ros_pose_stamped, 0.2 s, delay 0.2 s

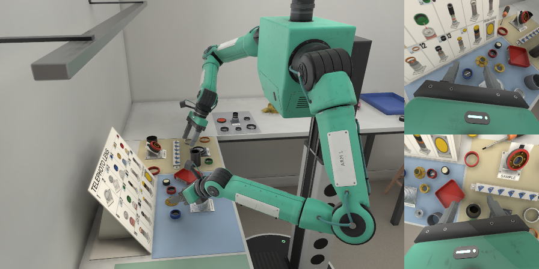R 428 -197 135, 43 15 -89, 32 -95 0, 73. L 483 158 102, 59 -55 -59, -68 -73 0, 60. Base. Camera 482 1045 776, -8 -89 -44, -99 10 -1
right_pose: {position: {x: 0.4281, y: -0.1968, z: 0.1351}, orientation: {x: -0.960, y: -0.155, z: -0.228, w: 0.039}}
right_gripper: {position: 0.0728}
left_pose: {position: {x: 0.4835, y: 0.1582, z: 0.1021}, orientation: {x: 0.830, y: -0.327, z: 0.422, w: 0.164}}
left_gripper: {position: 0.0596}
base: {forward: 0.0000, left: 0.0000, turn_left: 0.000}

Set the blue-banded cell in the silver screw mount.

right_pose: {position: {x: 0.4300, y: -0.2317, z: 0.1435}, orientation: {x: -0.944, y: -0.208, z: -0.250, w: 0.058}}
left_pose: {position: {x: 0.4887, y: 0.1626, z: 0.0597}, orientation: {x: 0.846, y: -0.288, z: 0.427, w: 0.142}}
base: {forward: 0.0001, left: -0.0001, turn_left: 0.000}
